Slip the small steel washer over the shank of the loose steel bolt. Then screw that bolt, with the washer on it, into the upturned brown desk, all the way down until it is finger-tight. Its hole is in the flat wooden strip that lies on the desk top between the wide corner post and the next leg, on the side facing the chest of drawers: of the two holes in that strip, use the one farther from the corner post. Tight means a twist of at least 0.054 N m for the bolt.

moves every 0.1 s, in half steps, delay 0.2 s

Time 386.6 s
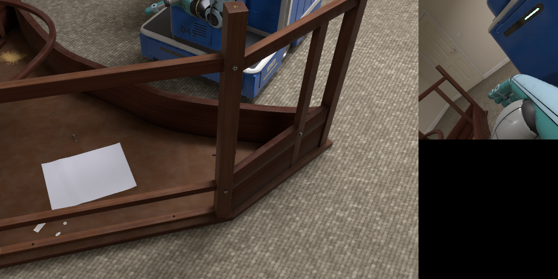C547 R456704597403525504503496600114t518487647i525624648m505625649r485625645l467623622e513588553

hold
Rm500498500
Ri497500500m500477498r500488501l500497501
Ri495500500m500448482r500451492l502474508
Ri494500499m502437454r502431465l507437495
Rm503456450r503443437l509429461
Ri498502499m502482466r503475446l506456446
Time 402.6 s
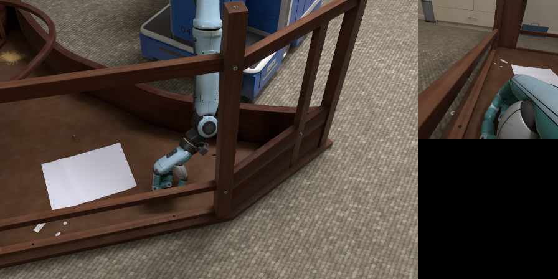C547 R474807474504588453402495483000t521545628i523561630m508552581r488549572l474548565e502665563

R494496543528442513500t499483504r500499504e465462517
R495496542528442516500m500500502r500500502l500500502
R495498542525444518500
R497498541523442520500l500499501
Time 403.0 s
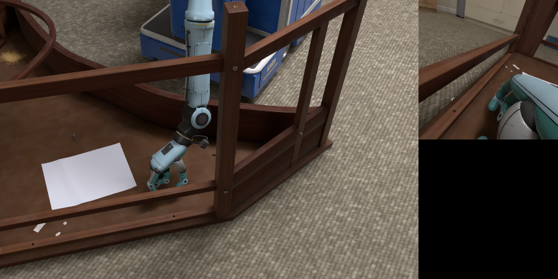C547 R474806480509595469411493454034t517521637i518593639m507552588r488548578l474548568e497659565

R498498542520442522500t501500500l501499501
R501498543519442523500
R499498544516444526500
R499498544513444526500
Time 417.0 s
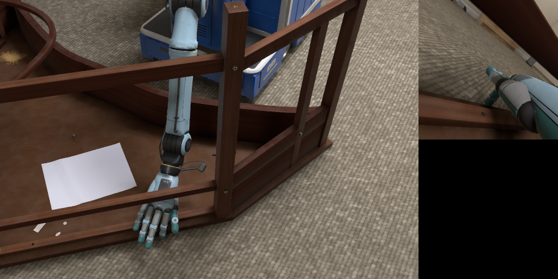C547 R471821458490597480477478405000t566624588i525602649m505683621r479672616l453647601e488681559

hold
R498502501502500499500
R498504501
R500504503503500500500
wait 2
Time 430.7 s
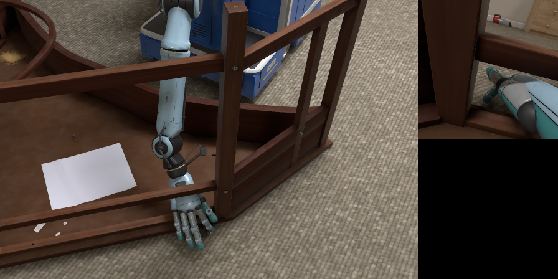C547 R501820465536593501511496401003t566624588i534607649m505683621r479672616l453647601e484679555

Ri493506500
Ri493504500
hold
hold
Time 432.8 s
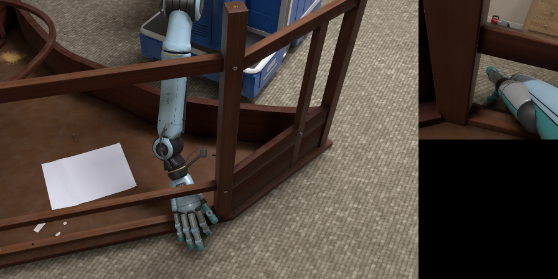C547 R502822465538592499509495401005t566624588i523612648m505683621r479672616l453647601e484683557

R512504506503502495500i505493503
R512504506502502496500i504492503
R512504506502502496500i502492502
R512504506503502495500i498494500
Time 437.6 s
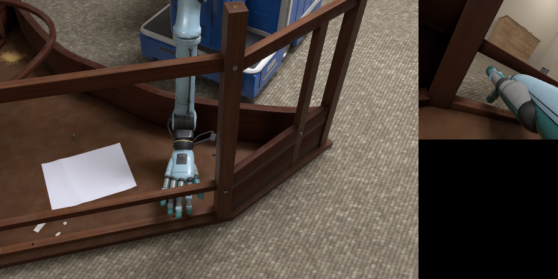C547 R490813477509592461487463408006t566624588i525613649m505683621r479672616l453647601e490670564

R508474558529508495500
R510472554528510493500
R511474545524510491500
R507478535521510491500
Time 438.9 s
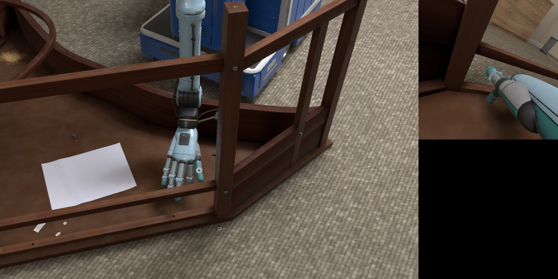C547 R492806495511599488477491403006t566624588i525613649m505683621r479672616l453647601e491647558

Ri503483500r502486511l502494506
Ri502483499r499485510l497488510
Ri501483498r495484510l493487510
Ri500483497r493483508l493486509
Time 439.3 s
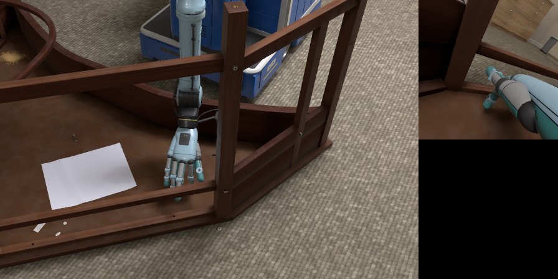C547 R493806495511599488477491403000t566624588i527592650m505683621r483654632l457639610e491647558

Ri499484496r496483507l494485508
Ri498484495r499483506l495485507
Ri498485494r502483505l497485506
Ri498485493r502483504l500485505
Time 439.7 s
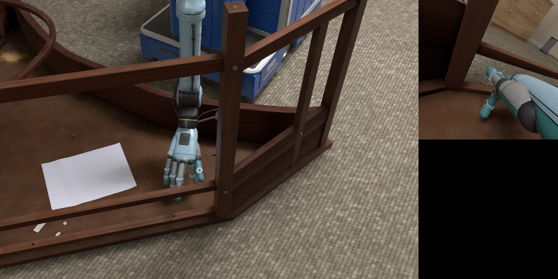C547 R493806495511599488477491403000t566624588i527570646m505683621r476632643l448619623e491647558

Ri498486492r503483503l503486504
Ri498486491r502483502l504486503
Ri498488491r502483501l505486502
R496494514504498502500i499491492r502483500l505486501
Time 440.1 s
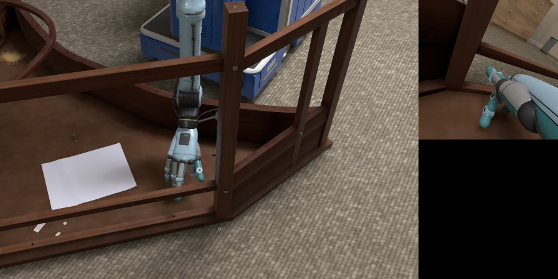C547 R493806495511599488477491403000t566624588i524550637m505683621r479609649l448600630e491647558

R491486540511496504500i499495494r503483498l505486500
R489470573516488508500i500497495r503483497l506487499
R495452599518478513500i500498495r502484496l506488498
R506434603516466520500i500498495r502484495l504488497
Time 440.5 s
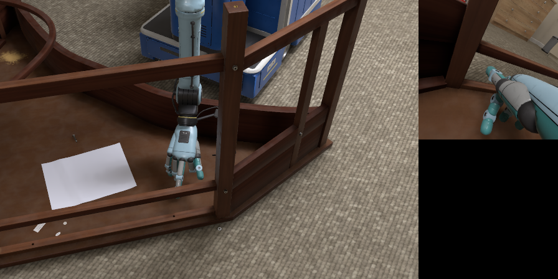C547 R492805499510599491478494403000t566624588i523539627m505683621r482587648l454581631e491645558

R523420589508454527500i499498495r502484494l504487497
R537414560498444530500i499499495r502485493l504487496
R551416531487440531500i500499495r502486493l504488495
R558422502479440532500i500499495r502486492l504488494
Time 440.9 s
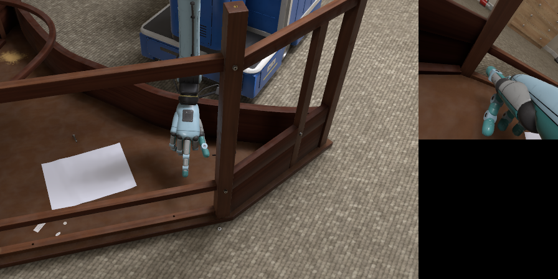C547 R492793515499600499498499400000t566624588i522536620m505683621r485565641l461565627e490630559

R564428484474442531500i500499495r502487491l504489494
R567430469469444532500i500499495r502488490l504489493
R570430459465446530500i500500495r502488490l504490492
R574430451462448533500i500500495r501489489l504490492
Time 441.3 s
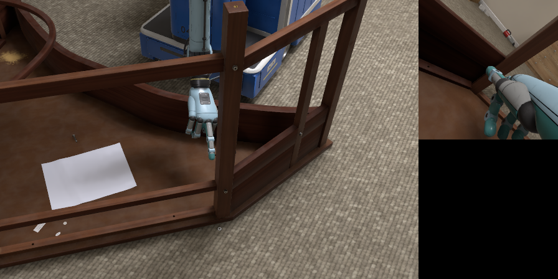C547 R501780516482597483533490406000t566624588i522535613m505683621r488547630l467549620e496619561

R577430446459450532500i500500495r501490488l502490491
R583428441455450536500i500500495r501491488l504492491
R587428438452450536500i500500495r501492488l503494492
R591424435447452540500i500500495r501495490l503497493
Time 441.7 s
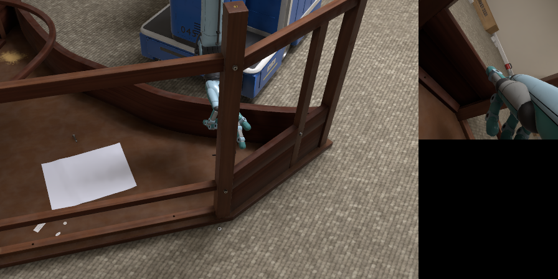C547 R513768507473586456562481424000t566624588i522535606m505683621r489533615l471536609e505614562

R593424433446456541500i500501495r500498493l501498495
R596426434444458545500i500501496r500500495l500499495
R594428432443462548500i500501496r500501495l500499496
R592432432443466551500i500501496r500501495l500500496
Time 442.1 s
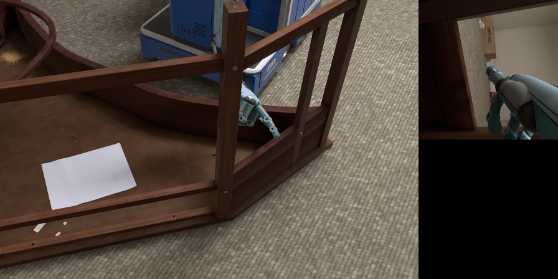C547 R528754494471561426584480450000t566624588i522536599m505683621r490527603l475531600e513613564

R589438432442472552500i500501496r500501495l501500496
R585448430444476555500i500501496r500501495l500500496
R579460429447482558500i501502496r500501495l500500496
R572472424450488563500i501502496r500501495l500500496
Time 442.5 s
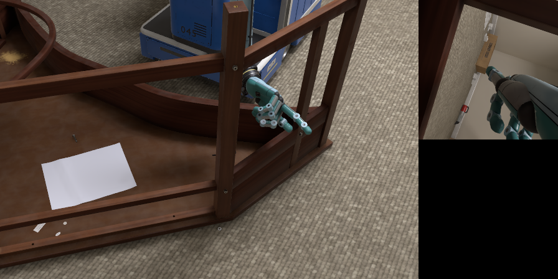C547 R544741482474525407596495472000t566624588i522537594m505683621r490528596l475531594e522617565

R567488418454492567500i500502496r500501495l500500496
R558506413461496570500i500502496r500502495l500501496
R549524407468500572500i500502496r500502496l500501496
R539540405479504570500i501502496r500502496l500501496
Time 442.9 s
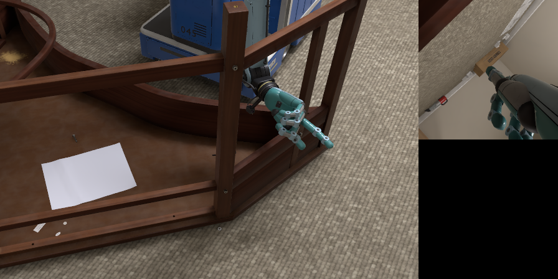C547 R556735468479488403594524476000t566624588i523540589m505683621r490529589l475531589e530626565

R531552404488506568500i501502496r500502496l500501496
R522558408499504562500i500502496r499502496l500501496
R515562416505504555500i500503497r499502496l500501496
R511558430512502544500i500503497r499503496l500501496
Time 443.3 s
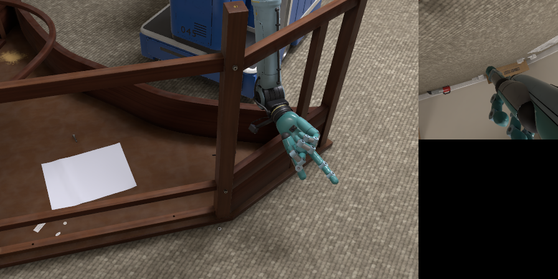C547 R563740452486467407577556469000t566624588i524542583m505683621r490532584l475532583e534640562

R507552441515502534500i501503497r500503496l500501496
R505538458513500523500i501503497r500503496l500502496
R501522476i500503497r500503496l499502497
Ri500503497r500503497l499502497
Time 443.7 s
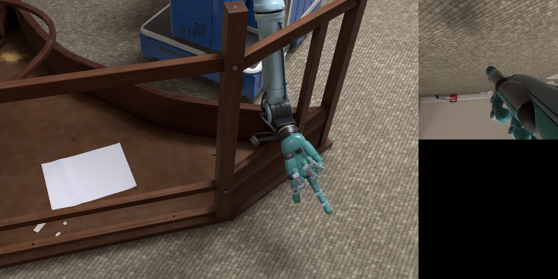C547 R566749440493468406559575470000t566624588i524546579m505683621r489536578l475534578e536650559

R499502498503500500500r499503497l499502497
Rr499503497l500502497
Rr499503497l500502497
R500502497501500502500r500503497l499502497
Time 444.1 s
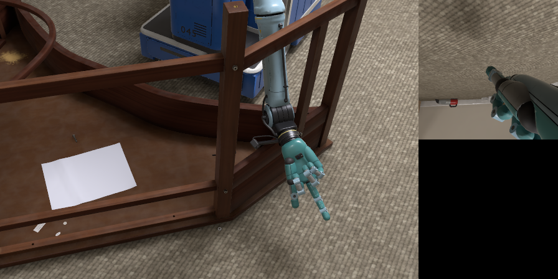C547 R566751438494470405556578472000t566624588i524550576m505683621r488541573l474537573e536652559

R500516484506500508500r500503498l499502497
R501532469511500517500l499502497
R502550455518498526500l500503497
R504562448525494528500l499503497
R503566449532492531500l499503497
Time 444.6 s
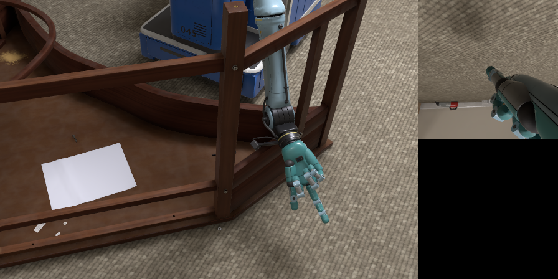C547 R566754436495472404553581474000t566624588i524550576m505683621r488544570l473540569e536653558

R501566453535492528500l499502498
R498558466536492525500
R497550474532492521500
R495538484528492516500
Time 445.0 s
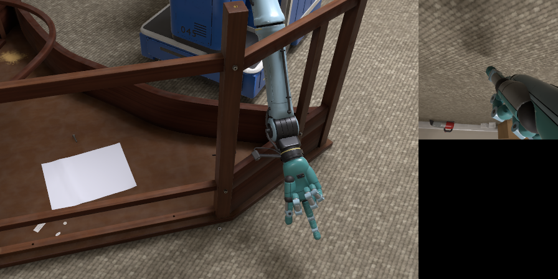C547 R567765427503487401538592489000t566624588i524550575m505683621r488545570l472544565e535661555

R494530489523494513500
hold
hold
R500502500503500500500
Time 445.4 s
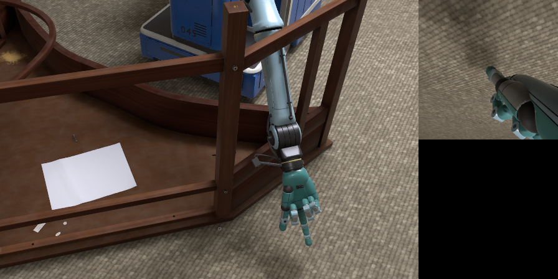C547 R566774424507504400528596506000t566624588i524550575m505683621r488545570l472544565e534665553

hold
hold
hold
R494510499508498504500
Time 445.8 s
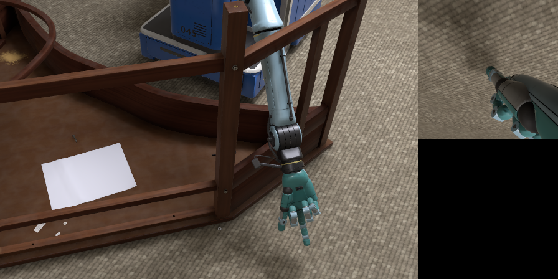C547 R566775423508508401527596509000t566624588i524550575m505683621r488545570l472544565e534666553

R487520500516496510500
R477530503528494519500
R465536507533494525500e492508486
R452532510534494529500
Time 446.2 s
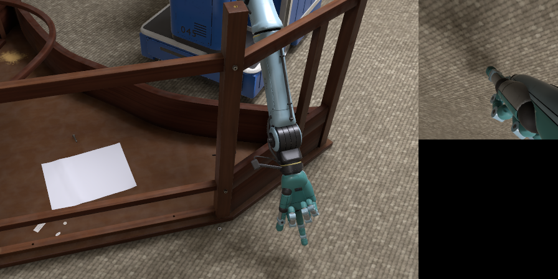C547 R565777423509513401524596515000t566624588i524550575m505683621r488545570l472544565e534666553

R440530515532494533500
R433522515529496536500
R430516515526496538500
R429510513520496541500
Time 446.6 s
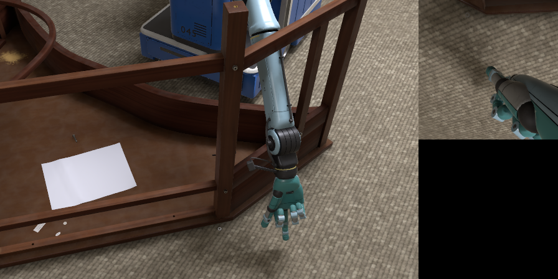C547 R557784425509533406506594534000t566624588i524550575m505683621r488545570l472544565e532667551

R429504511514494540500
R435500508510492538500
R445494505507492535500
R457492501504492530500e500498497
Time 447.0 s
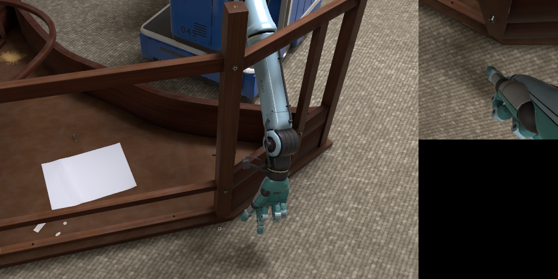C547 R545787428504545411483588544000t566624588i524550575m505683621r488545570l472544565e530670551

R469492499502492524500
R482494499
R491498502501498507500
hold
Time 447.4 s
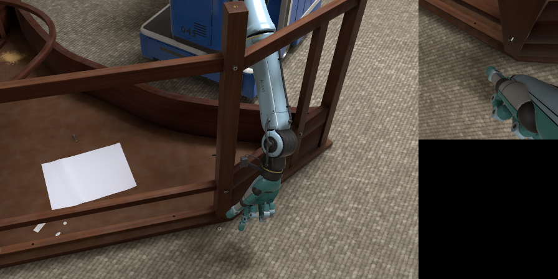C547 R537786428501548412466583545000t566624588i524550575m505683621r488545570l472544565e529669550

hold
R502498499
hold
hold
R500510503501490504500
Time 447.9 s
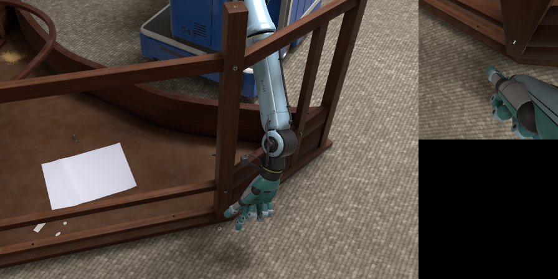C547 R536785428500548412465582545000t566624588i524550575m505683621r488545570l472544565e530669550

R501520507503480507500
R499528511504472512500
R500528513506470513500
R504528515505470516500
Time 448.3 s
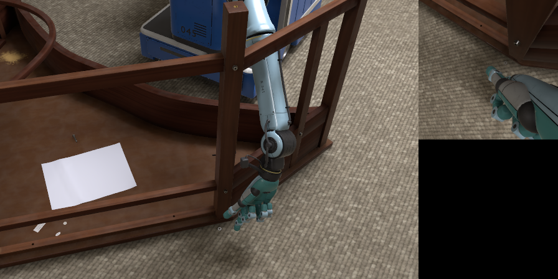C547 R537787429504549413459581543000t566624588i524550575m505683621r488545570l472544565e529670550

R505528516504472517500
R508528517502472519500
R508528517499474518500
R509526518499478518500
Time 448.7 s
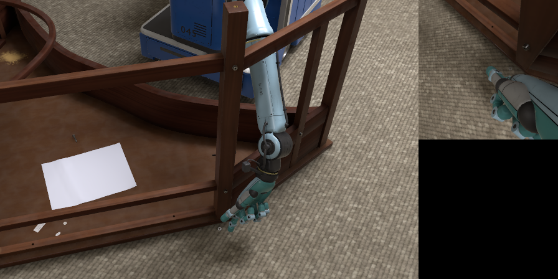C547 R538792432515552416445575537000t566624588i524550575m505683621r488545570l472544565e529672551

R508524517500482516500
R507516512497486512500
R505512509497490510500
hold
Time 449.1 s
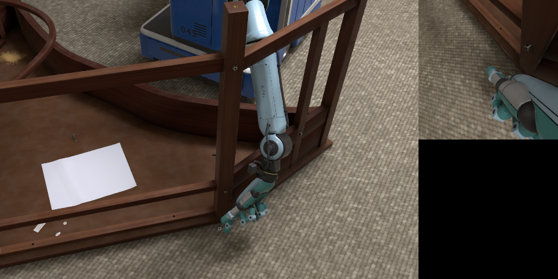C547 R540797435520554418433568529000t566624588i524550575m505683621r488545570l472544565e530676554

hold
hold
R504504505502496503500
R505508506503492507500
R507510509503490510500
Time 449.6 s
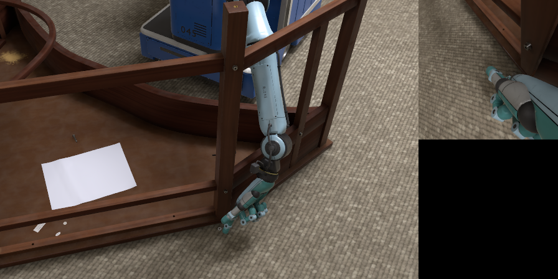C547 R540798435521554419430566526000t566624588i524550575m505683621r488545570l472544565e530677555

R506512511504490512500
R507512512504490512500
R504510512504490512500
R502514516503490510500
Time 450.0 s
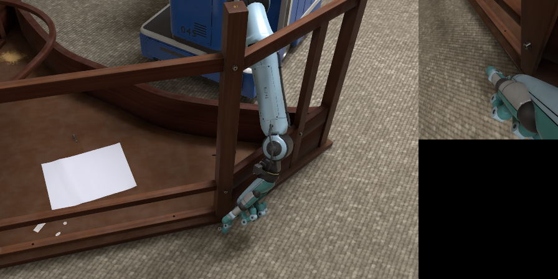C547 R541800437522557421426562524000t566624588i524550575m505683621r488545570l472544565e531679556

R500512516502492509500
R498512514502494506500
R495512517501496504500
R493510513501498502500
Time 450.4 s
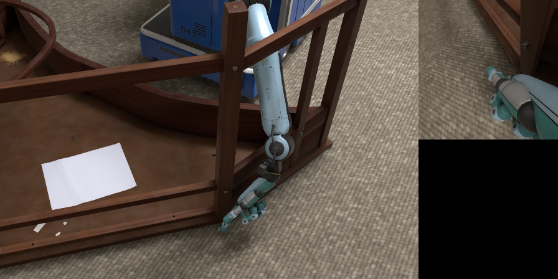C547 R542802439523560423420557521000t566624588i524550575m505683621r488545570l472544565e532680557

R492506509500500497500
R493502503
R494502502499502496500
R496502501
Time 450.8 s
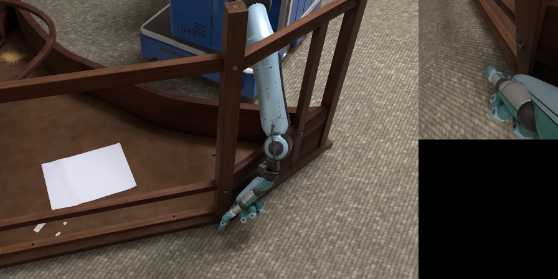C547 R541804442524561424419556520000t566624588i524550575m505683621r488545570l472544565e532679557

hold
hold
hold
R500500503
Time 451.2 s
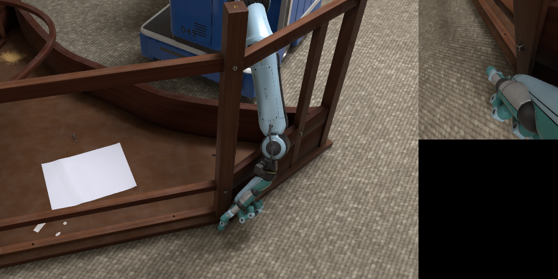C547 R540804442524560424421557520000t566624588i524550575m505683621r488545570l472544565e531679557

R500502503
hold
hold
hold
hold
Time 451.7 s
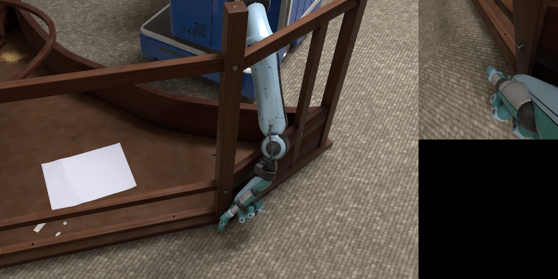C547 R540804442524560424421557520000t566624588i524550575m505683621r488545570l472544565e531679557

R500500500
R500502500
hold
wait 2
R500502500
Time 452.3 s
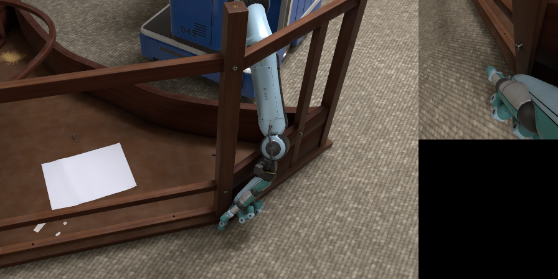C547 R540805442524560424421557520000t566624588i524550575m505683621r488545570l472544565e531679557

hold
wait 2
R500502500
R500504500
hold
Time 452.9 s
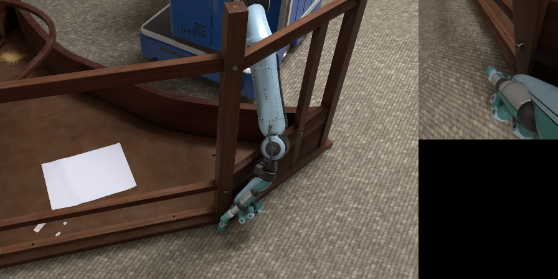C547 R540805442524560424421557520000t566624588i524550575m505683621r488545570l472544565e531680557

hold
hold
R503500500
R504502502
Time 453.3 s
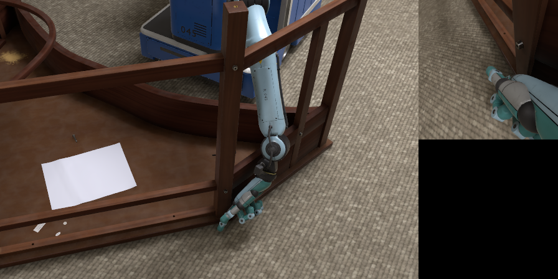C547 R540805442524560424420557520000t566624588i524550575m506683621r488545570l472544565e531681558

R508502501
R508500501
R510498500500502497500
R511496501501502494500
R512494498503504490500
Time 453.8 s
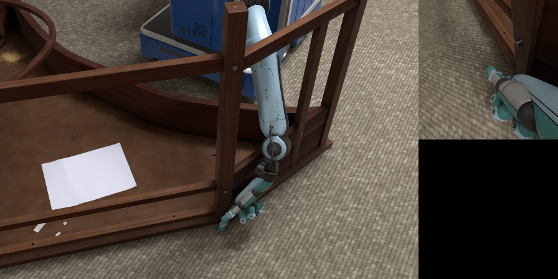C547 R541806442524560424420557520000t566624588i524550575m507683621r488545570l472544565e531681558

R512492498501504489500
R512492498501504489500
R513494500501504489500
R516496500
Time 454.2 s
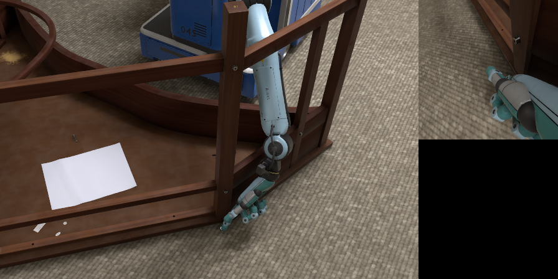C547 R543805442525560424423560522000t566624588i524550575m507683620r488545570l472544565e532679557

R517496499501502492500
R518496501501502494500
R517496502501502494500
R517498502499504496500
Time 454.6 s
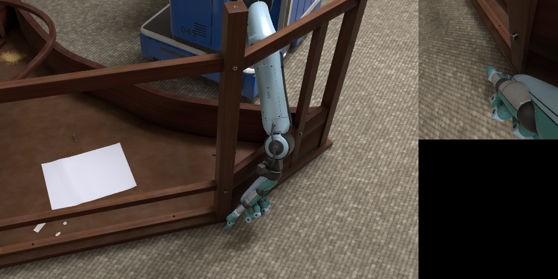C547 R545804442526559424426563524000t566624588i524550575m507683620r488545570l472544565e533677555

R514498502
R514500502500502497500
R511500501
hold
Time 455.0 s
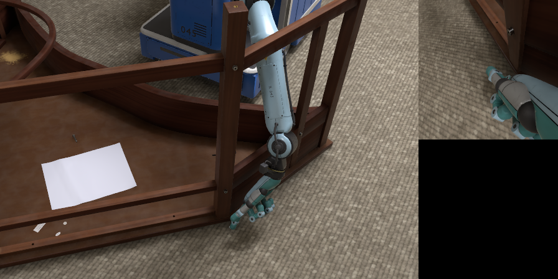C547 R548803443526559423428565525000t566624588i524550575m507683620r488545570l472544565e534676555

hold
hold
hold
R503498500499502496500
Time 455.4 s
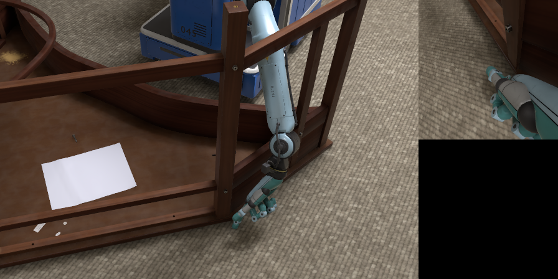C547 R549803443526559424428565526000t566624588i524550575m507683620r488545570l472544565e535676556

R507498502499504496500
R511496504499506493500
R512496506498506491500
R513494507500506490500
R516494508500508490500
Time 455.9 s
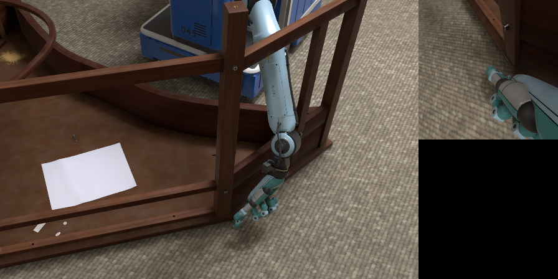C547 R551803443526558423430566527000t566624588i524550575m507683620r488545570l472544565e535675555

R519494508501508489500
R517494509501510489500
R519494508501508489500
R520494509501508489500
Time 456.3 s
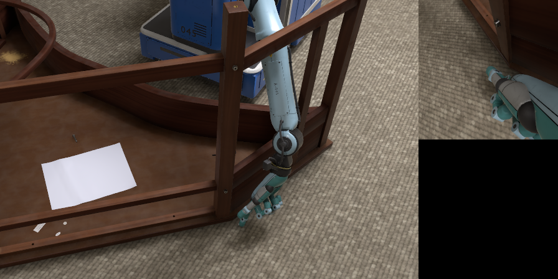C547 R553802444526557422435570530000t566624588i524550575m508683621r488545570l472544565e537672554

R519498511501508489500
R520498512504508489500
R519498511504508489500
R519498511504508489500
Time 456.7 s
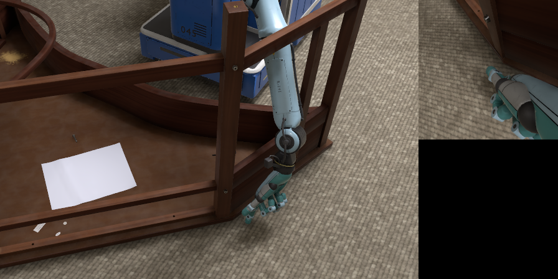C547 R556801446525556421441573533000t566624588i524550575m508683621r488545570l472544565e538669553

R516498510503506490500
R516498510503506490500
R513500507
R509500505502504493500
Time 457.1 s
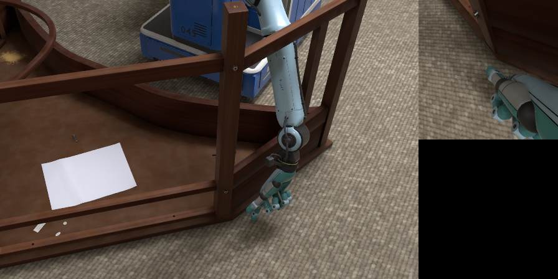C547 R559800448525557421446575537000t566624588i524550575m508683621r488545570l472544565e540666553

R505500503
hold
hold
hold
